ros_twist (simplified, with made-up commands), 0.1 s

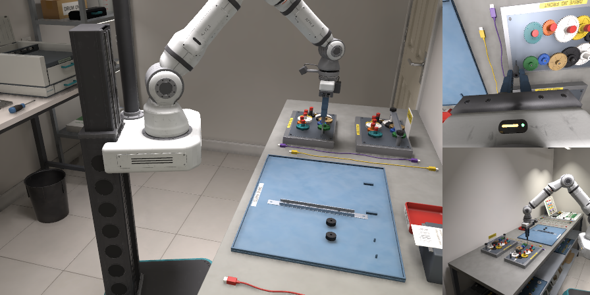R 612 91 129, -1 0 -100, 33 94 0, 13. Base. Camera 174 -1234 615, 5 91 -42, 100 -5 0

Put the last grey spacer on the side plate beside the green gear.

twist: {linear: {x: 0.001, y: 0.000, z: -0.022}, angular: {x: 0.00, y: 0.00, z: 0.00}}
gripper: {position: 0.000}
cmd_vel: {linear: {x: 0.000, y: 0.000}, angular: {z: 0.00}}
